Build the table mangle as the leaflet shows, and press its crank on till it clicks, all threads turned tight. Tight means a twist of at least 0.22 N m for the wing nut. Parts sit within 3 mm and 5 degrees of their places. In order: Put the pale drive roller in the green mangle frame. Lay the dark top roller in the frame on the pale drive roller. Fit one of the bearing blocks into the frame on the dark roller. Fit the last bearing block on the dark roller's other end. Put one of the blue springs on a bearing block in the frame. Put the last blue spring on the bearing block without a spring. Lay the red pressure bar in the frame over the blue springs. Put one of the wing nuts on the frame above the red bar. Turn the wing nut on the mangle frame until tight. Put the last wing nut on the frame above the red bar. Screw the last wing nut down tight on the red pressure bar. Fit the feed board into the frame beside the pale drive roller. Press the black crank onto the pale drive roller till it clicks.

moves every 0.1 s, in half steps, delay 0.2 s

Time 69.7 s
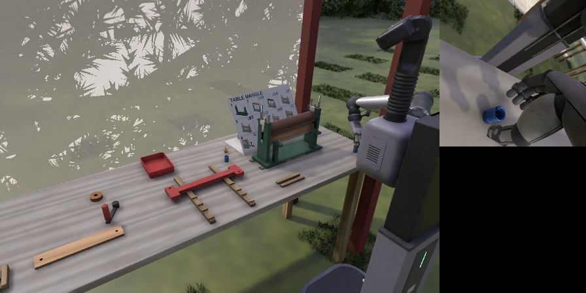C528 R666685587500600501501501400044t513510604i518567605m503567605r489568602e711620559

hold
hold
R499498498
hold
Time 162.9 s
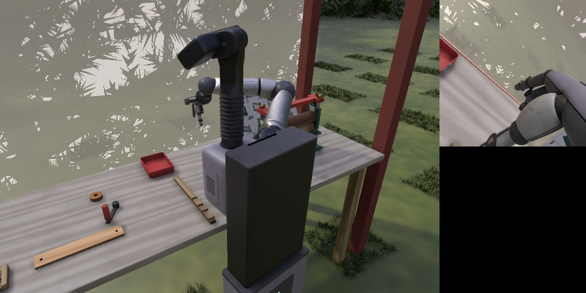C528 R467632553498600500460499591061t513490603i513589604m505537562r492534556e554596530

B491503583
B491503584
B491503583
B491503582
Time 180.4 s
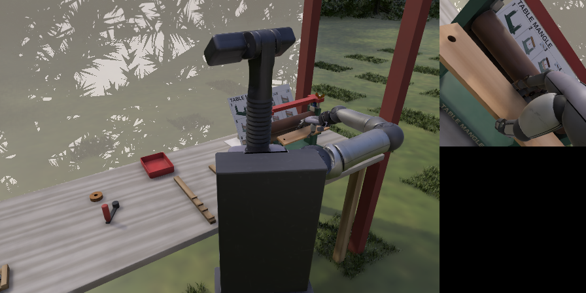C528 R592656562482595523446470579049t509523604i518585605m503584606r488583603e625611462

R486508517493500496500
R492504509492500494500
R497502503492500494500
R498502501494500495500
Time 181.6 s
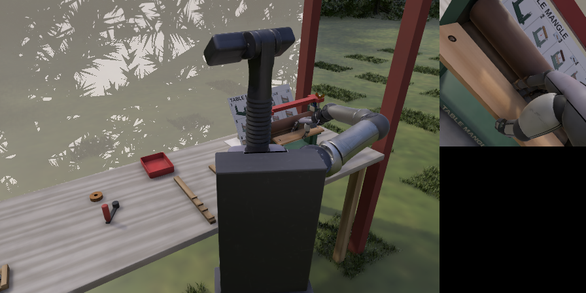C528 R588661567486598512445482582049t509523604i518585605m503584606r488583603e619608472

R499502498498500499500
hold
hold
Rt503500499i500503499m500503500r500503500
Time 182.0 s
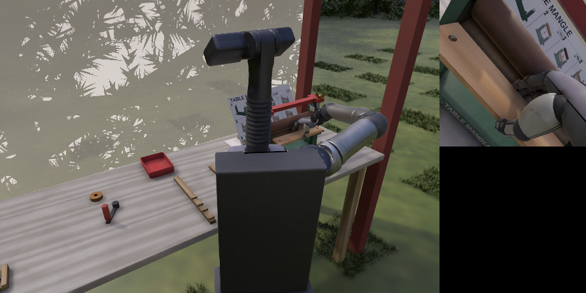C528 R588662567487599510445485582049t509523604i518586605m503585606r488583603e619607473

Rt507482500m500505500
R498500499t507480500i500501500m500506500r500503500
Rt505482500i500498501m500503500r500502500
Rt498493500i500499501m500499500r500501500
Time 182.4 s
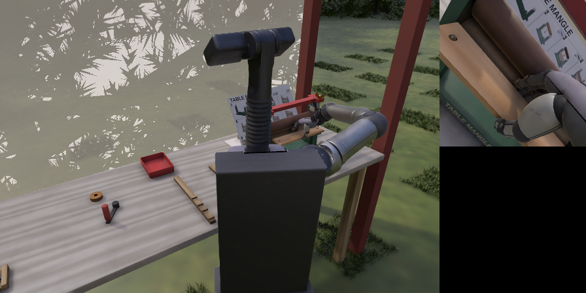C528 R588662567487599509445485582055t512520604i518588604m503587606r488586603e618607474

Rt496501500m500496500r500499500
Rt496504500m500496500r500498500
Rt498504500i500503499
Rt499503500i500504499
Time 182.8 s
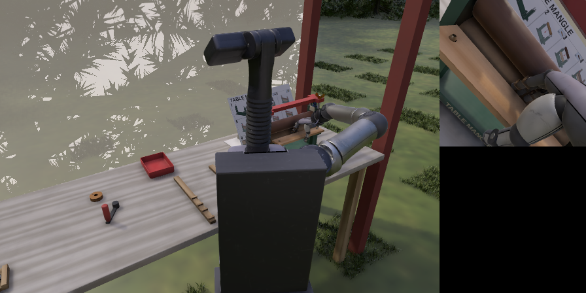C528 R588662567487599510445485582070t514504604i518586605m503588606r488587603e618607474

Ri500504499m500501500
Ri500501500
Ri500498501
hold
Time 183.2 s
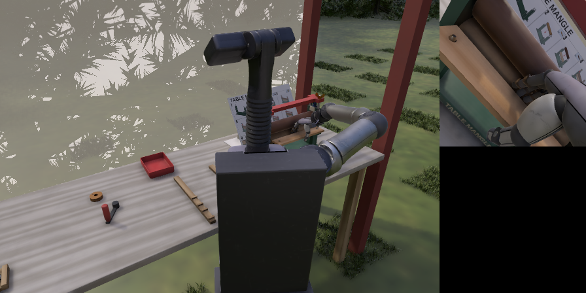C528 R588662567487599510445485582067t511508604i518590604m503587606r488586603e618607474

Rt501500500i500499500r501501500
R499498498505500503500r501501499
R499496496508500506500
R500496494512500507500
R503494491515500508500
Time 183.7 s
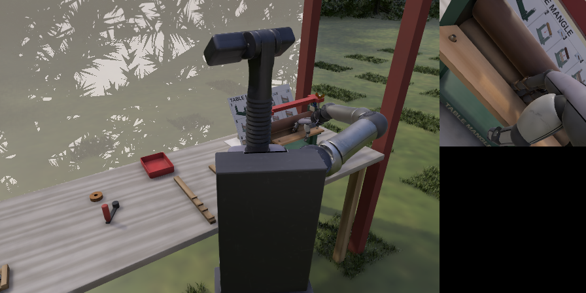C528 R588662567487599510445484582065t512509604i518586605m503587606r489586603e619607473

R507488483515500508500
R511480476512500507500
R516474462507498504500
R514472450502496501500
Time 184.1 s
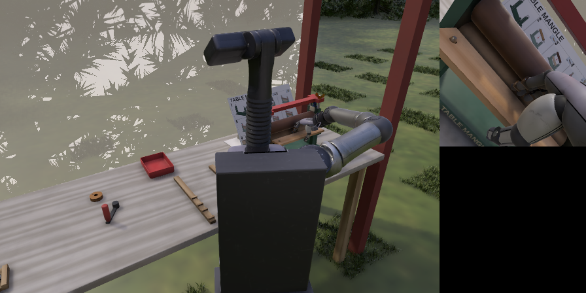C528 R589661566482597518446475580065t512508604i518585606m503587606r489587602e622610469

R502474437501488496500
R481476424499478490500
R460480410497462484500
R446480397497450482500
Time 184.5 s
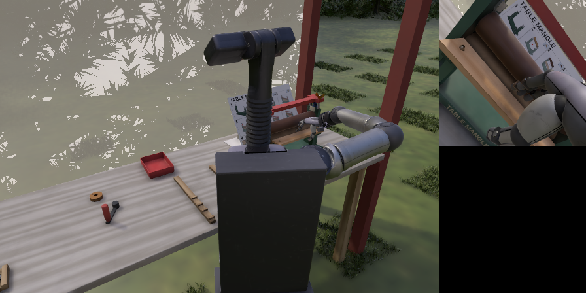C528 R591657559481596521444472578065t512508604i518585606m503587606r489587602e626612460

R439480393496446480500
R437480396494446481500
R442484411495458485500
R455488432495470491500
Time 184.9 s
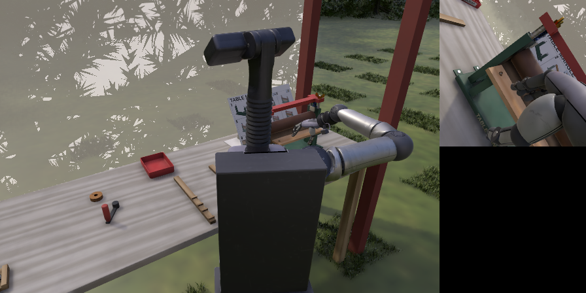C528 R584653542486598516424479561065t512508604i518585606m503587606r489587602e629615451

R471494461496484495500
R486498481
hold
R498498499
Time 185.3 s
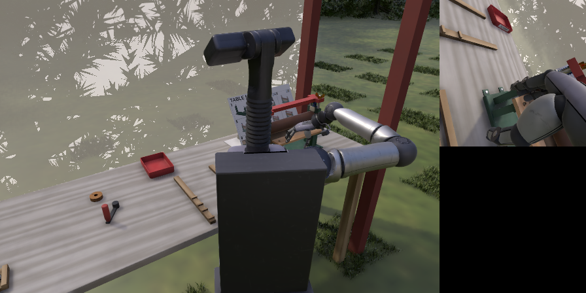C528 R576651529490599511411487544065t512508604i518585606m503587606r489587602e630618448

hold
hold
B500500503
B500500509
Ri500503499 B500500517
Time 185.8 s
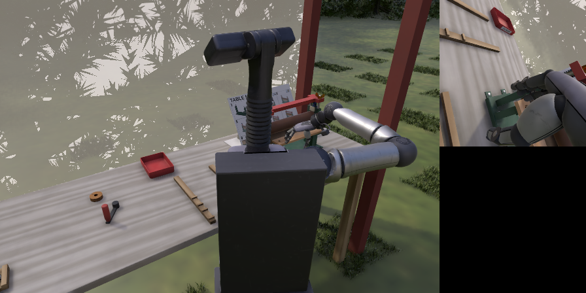C528 R575651528491599510411487543065t512508604i518585606m503587606r489587602e630618448

B500500524
B500500531
B500500537
B500500543
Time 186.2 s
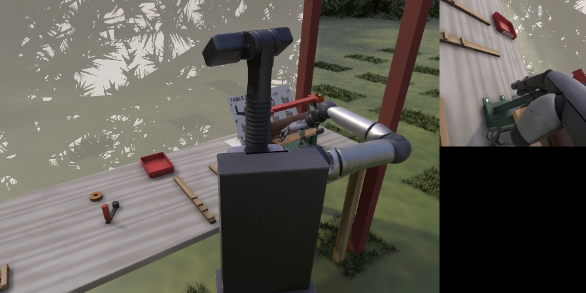C528 R569651531490599510409487539066t512508604i518586605m503587606r489587602e628618453

B500500549
B501500554
B501499559
B500499565
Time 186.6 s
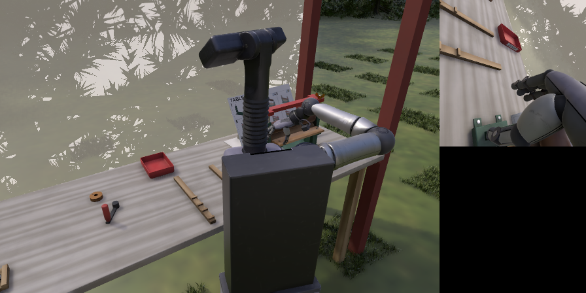C528 R553651536489599508404487526066t512508604i518586605m503587606r489587602e623617466

B500500569
B500500573
B500500576
B500500579
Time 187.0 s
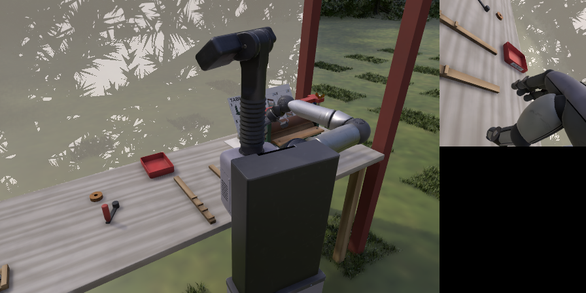C528 R529651540487599506401487506066t512509604i518587605m503587606r489587602e612617485

B501500581
B501499583
B501499584
B500500585
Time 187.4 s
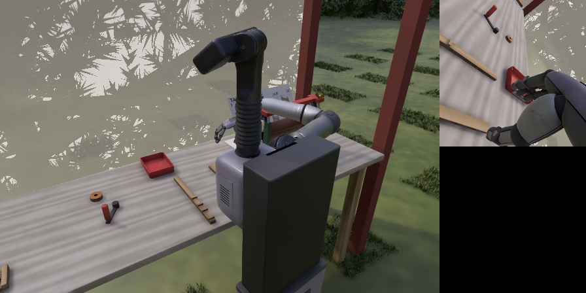C528 R500651539487599503402487483066t512509604i518587605m503587606r489587602e594617504

B500500585
B500500584
B501500583
B501500581
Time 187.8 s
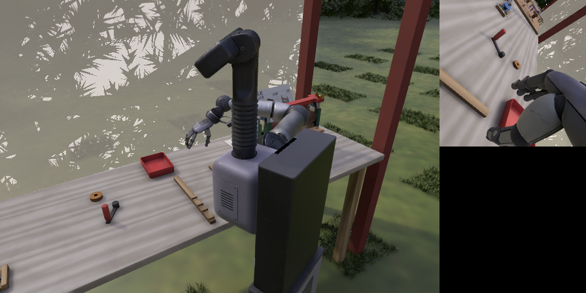C528 R470651529486599499410487458066t512509604i518587605m503587606r489587602e569617520

B500500579
B500500576
B500500573
B500499569
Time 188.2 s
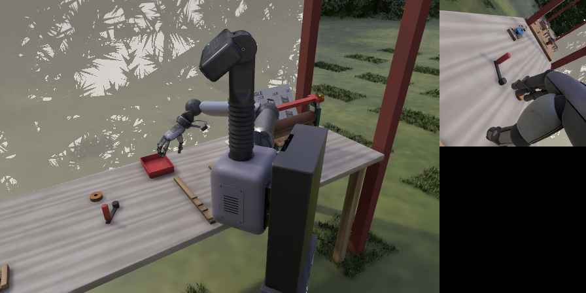C528 R444651514487599496423487438066t512509604i518587605m503587606r489587602e543617529

B500499565
B501500560
B501500554
B500500549
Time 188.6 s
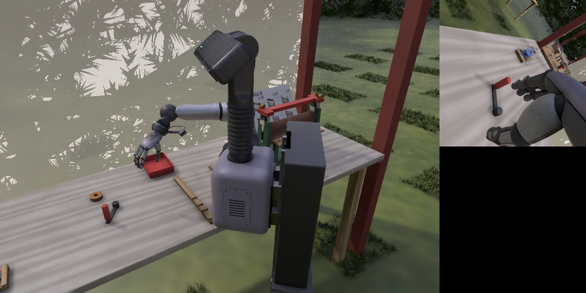C528 R425651494488599493439487422066t512509604i518587605m503587606r489587602e514617531

B500500543
B500500537
B500500530
B500500524
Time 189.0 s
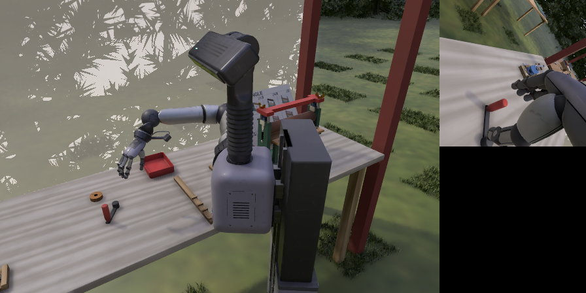C528 R416651482489599492449487415066t512509604i518587605m503587606r489587602e502617529

B500500517
B500500510
hold
hold
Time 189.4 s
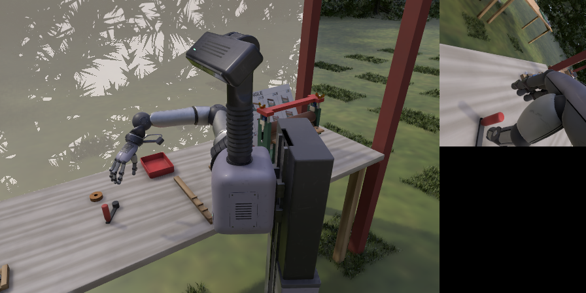C528 R412651475490599491454487412066t512509604i518587605m503587606r489587602e493617527

R486510508502494499500t500501500i500499500r501498500
R469524522506484498500i500491500m500492499r501490500
R446542537509470495500i500490500m500490499r500488500
R431556550512456492500t500501500i500492499m500489499r500488500
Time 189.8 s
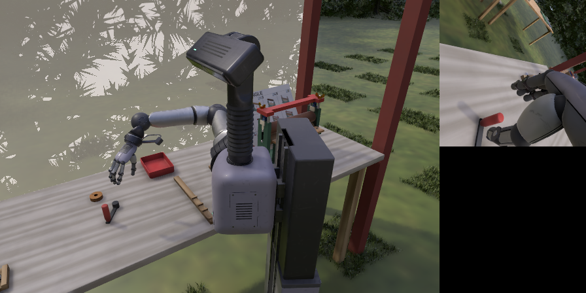C528 R411652476490599491456488411064t512509604i518585606m503587606r489585602e493617527

R422562555514448490500i500491499m500488500r500495500
R422560555514446492500t500505500i500501500m500499500
R432552545510456493500t501512499i500497500m501500500r500499500
R448540535507468496500t500501500m500499500r500496500
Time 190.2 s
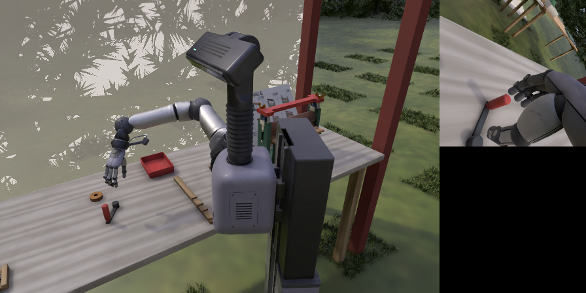C528 R400662485497600496480496402050t512510604i518572605m503572605r490573602e477608522

R470524519t501506500i500492500m500495500
R486508510t500493500i500497500m500495500
R497500503501498502500t500494500
hold
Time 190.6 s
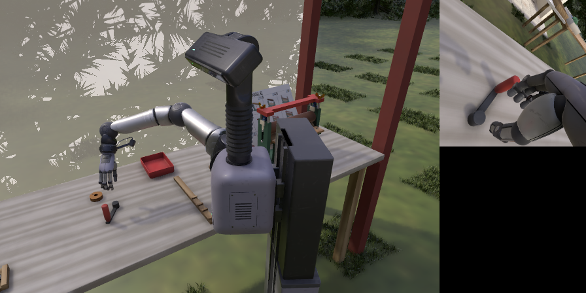C528 R391669491501600500498500400040t513516604i518568605m503570605r490569602e460609512

hold
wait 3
R503496497
hold
hold
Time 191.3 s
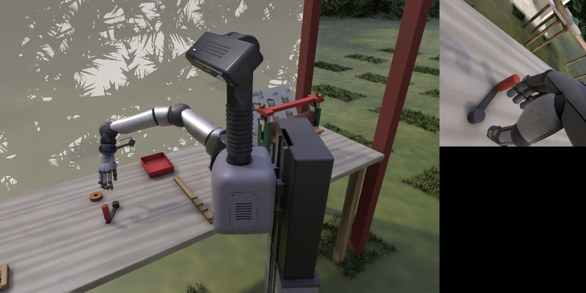C528 R391669491500600500499500400046t513510604i518569605m503569605r490569602e460609512

hold
R501518489
R501542481
R502566480
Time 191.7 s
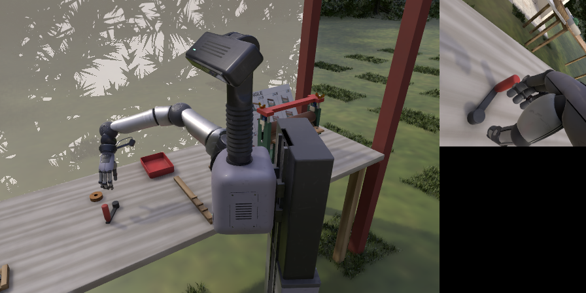C528 R391669491500600500499500400046t513510604i518569605m503569605r490569602e460609512

R502578485
R502578491
R503570495
R501556498
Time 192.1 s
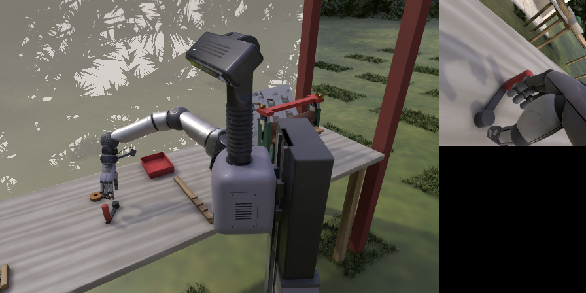C528 R391680488500600500499500400046t513510604i518569605m503569605r490569602e458612511

R502540499
R502522499
R501510498
hold
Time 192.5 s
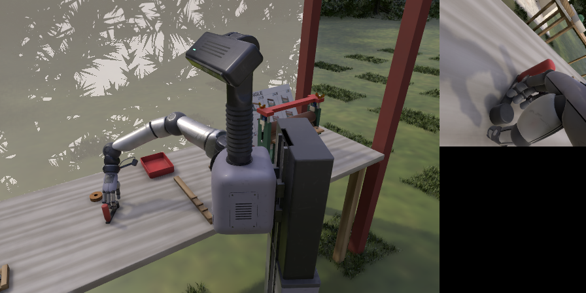C528 R391690488500600500499500400046t513510604i518569605m503569605r490569602e456617510

R501498498
hold
Rt500505500i500496500m500496500r500496500
Ri500495500m500495500r500495500
Rt500505500i500495500m500495500r500495500
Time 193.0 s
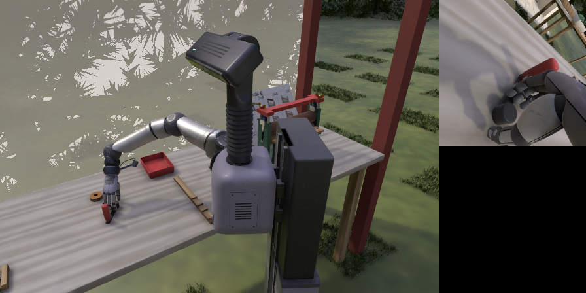C528 R391691488500600500499500400046t513510604i518569605m503569605r490569602e456618509

Rt500504500i500495500m500495500r500495500
Rt500504500i500495500m500495500r500495500
Ri500495500m500495500r500495500
Rt500504500i500495500m500495500r500495500
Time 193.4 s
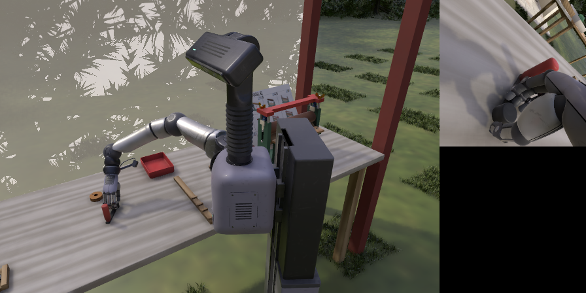C528 R391691488500600500499500400034t513516604i518562605m503562605r490562602e456618510

Ri500495500m500495500r500495500
Rt500504500i500495500m500495500r500495500
Rt500504500i500495500m500495500r500495500
Rt500504500i500495500m500497500r500495500
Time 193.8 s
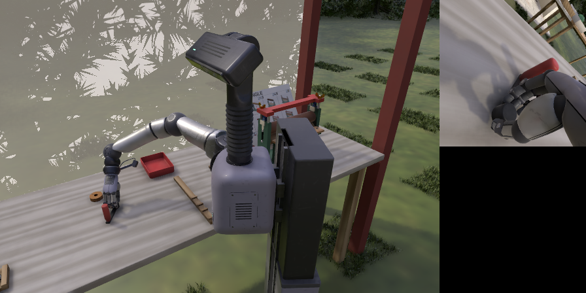C528 R391691488500600500499500400024t513520604i518556605m503556605r490556602e456618510

Rt500499500i500494500m500501500r500495500
Rt500502500i500499500m500499500r500495500
Rt500509498i500496498m500497499
Rt501516496i500494497m500495498
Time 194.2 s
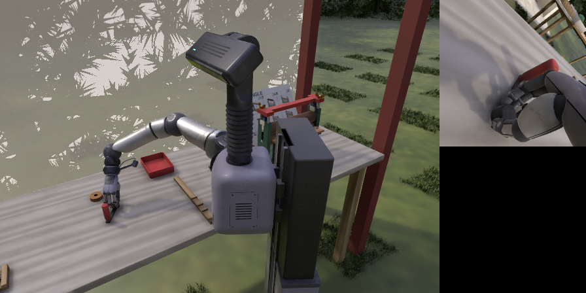C528 R391691488500600500499500400021t513520605i518551606m503555606r490550602e456618510

Rt501514497
R501494498m500495498r500499500
R501480498500504500500i499494498
R502458499498508499500
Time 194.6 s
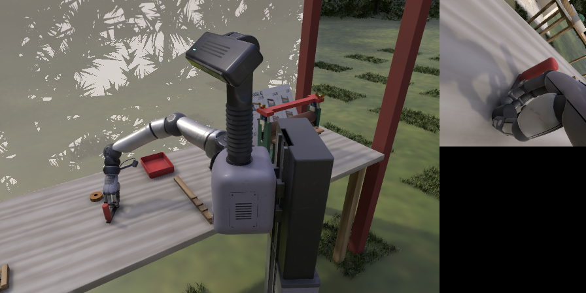C528 R391691488500600500499500400017t513523604i518551605m503554605r490547602e456618510

R502430508491522497500
R505406515481536493500e543478533
R508396519476550489500i500493498m501494498e554484540
R510396520473558485500t501513496i500492498m501493498e565484541
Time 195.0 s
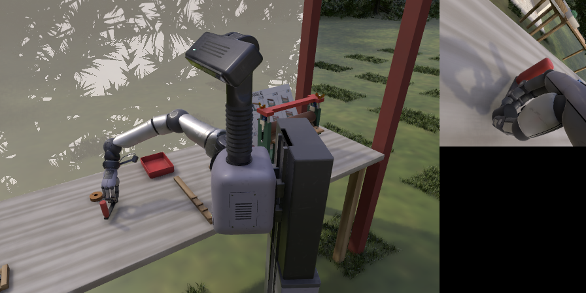C528 R391681489502600495487495401017t513523604i517551605m503554606r490547602e460614513

R510402520471560481500t501515495i500491497
R512408517471560480500t501516495i499490497m500492497
R511414516472560475500t501515495
R510418514473560473500
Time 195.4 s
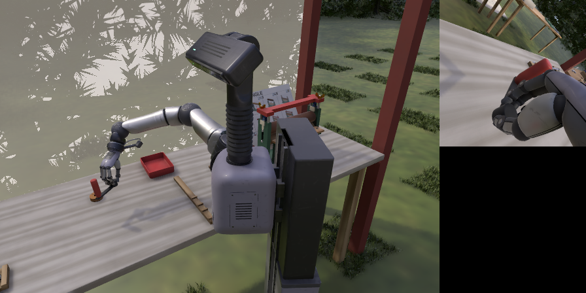C528 R393665492506598479457484411016t513524604i518551605m503555606r490547602e468612518

R512418511474558468500
R512420511473556466500
R513418509474556464500
R512418507476554461500t500514496m501491496
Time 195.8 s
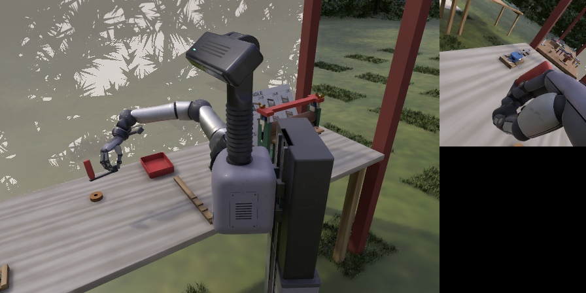C528 R395651494512591461426482436016t514525604i518551606m503555606r490547602e478610522

R514414504477552459500
R515412502479550456500
R516404499478548454500
R518400497480544456500
